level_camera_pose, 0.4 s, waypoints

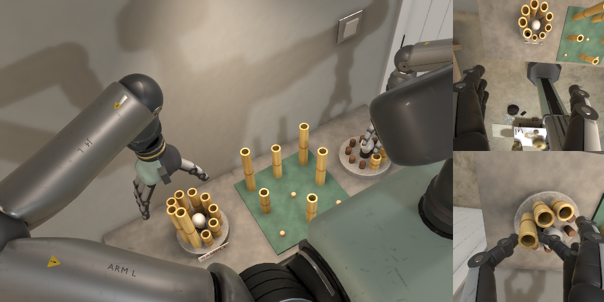R 390 1000 798, -1 100 0, -80 -1 -60, 25, tips 0 -23 144, 23 78 145, 0 20 146, -23 78 144. L -222 659 423, 0 100 0, 90 0 45, 126, tips 0 76 145, 23 -74 147, 0 -74 147, -23 -74 147. Base. Camera 1953, -12 78 61, 99 15 0
R598750450499600500420499440025t500500500i500500500m500500500r500500500 L445665356500600500590500545126t500500500i500500500m500500500r500500500 B500500500

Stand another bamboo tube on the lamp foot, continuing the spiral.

R597750450499600500420499440027t500499500m500501500
